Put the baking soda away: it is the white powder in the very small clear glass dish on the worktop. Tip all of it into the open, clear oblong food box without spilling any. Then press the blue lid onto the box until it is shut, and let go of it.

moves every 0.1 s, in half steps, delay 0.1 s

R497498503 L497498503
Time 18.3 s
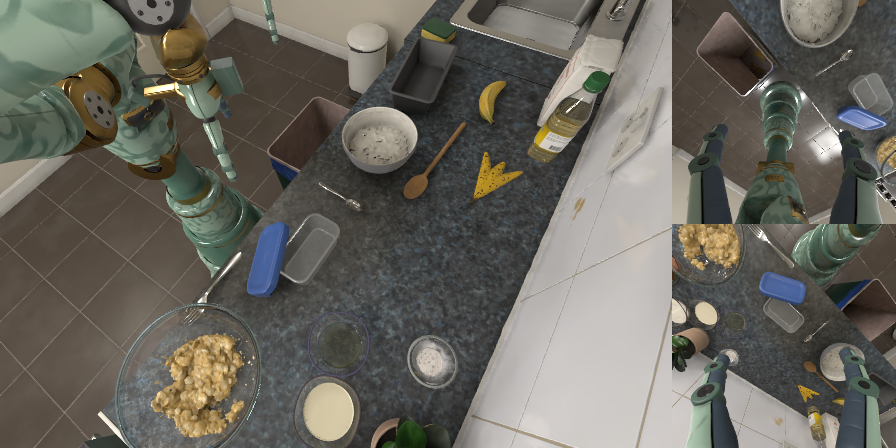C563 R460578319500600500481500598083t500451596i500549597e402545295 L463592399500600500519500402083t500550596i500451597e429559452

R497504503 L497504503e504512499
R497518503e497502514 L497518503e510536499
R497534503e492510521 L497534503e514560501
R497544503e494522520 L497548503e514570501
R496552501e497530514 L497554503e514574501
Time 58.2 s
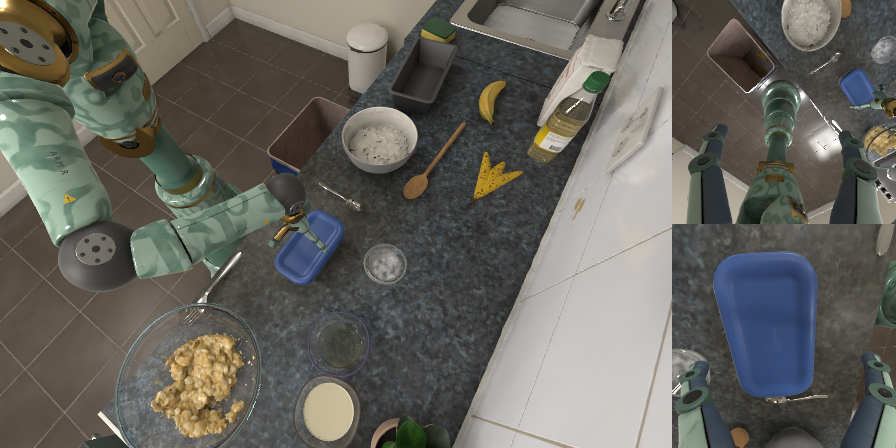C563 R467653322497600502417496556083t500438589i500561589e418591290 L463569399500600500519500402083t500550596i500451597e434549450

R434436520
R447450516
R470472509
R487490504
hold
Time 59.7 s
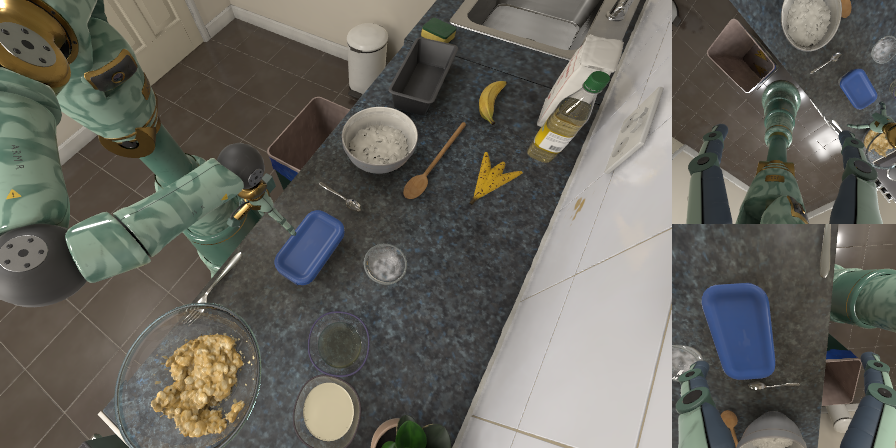C563 R454641326497600502417496556083t500438589i500561589e412580283 L463569399500600500519500402083t500550596i500451597e434549450

done
